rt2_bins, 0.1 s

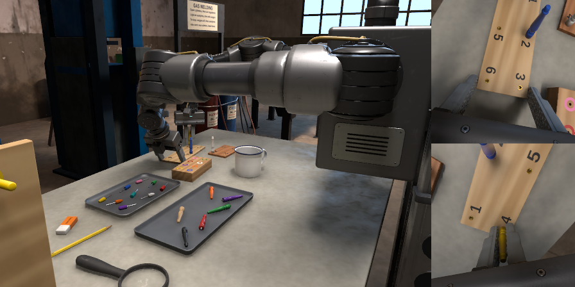R 663 -263 23, 0 0 -100, 80 60 0, 11. L 632 -82 16, 2 -53 -85, -100 -4 0, 75. Base. Camera 55 825 397, 40 -87 -29, -91 -42 0

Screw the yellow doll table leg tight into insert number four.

0 128 128 128 128 128 88 235 128 128 128 128 128 128 94 128 128 128
